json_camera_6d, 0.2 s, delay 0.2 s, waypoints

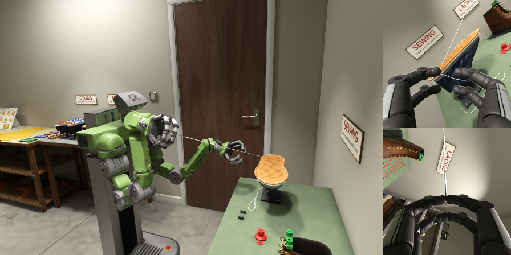R -65 19 777, 65 15 -74, 26 -97 3, 0, tips 18 -7 130, 18 5 130, -18 6 130, -18 -6 130. L 269 141 1209, 69 14 -71, -49 82 -31, 22, tips 18 19 130, 18 -19 131, -18 -19 131, -18 19 131. Base. Camera 1444, -5 -97 -24
{"right": {"position": [-0.065, 0.019, 0.777], "rotation": [0.710, 0.213, 0.671, 0.260, -0.965, 0.031], "gripper": 0.000, "thumb": [0.018, -0.007, 0.130], "index": [0.018, 0.005, 0.130], "middle": [-0.018, 0.006, 0.130], "ring": [-0.018, -0.006, 0.130]}, "left": {"position": [0.269, 0.141, 1.209], "rotation": [-0.539, -0.561, -0.628, -0.488, 0.816, -0.309], "gripper": 0.022, "thumb": [0.018, 0.019, 0.130], "index": [0.018, -0.019, 0.131], "middle": [-0.018, -0.019, 0.131], "ring": [-0.018, 0.019, 0.131]}, "base": [0.000, 0.000, 0.000]}

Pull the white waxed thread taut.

{"right": {"position": [-0.157, -0.008, 0.690], "rotation": [0.706, 0.217, 0.675, 0.262, -0.964, 0.035], "gripper": 0.000, "thumb": [0.018, -0.006, 0.129], "index": [0.018, 0.000, 0.127], "middle": [-0.018, 0.001, 0.127], "ring": [-0.018, -0.001, 0.127]}, "left": {"position": [0.251, 0.128, 1.172], "rotation": [-0.697, -0.239, -0.676, -0.279, 0.959, -0.052], "gripper": 0.022, "thumb": [0.018, 0.019, 0.130], "index": [0.018, -0.019, 0.131], "middle": [-0.018, -0.019, 0.131], "ring": [-0.018, 0.019, 0.131]}, "base": [0.000, 0.000, 0.000]}
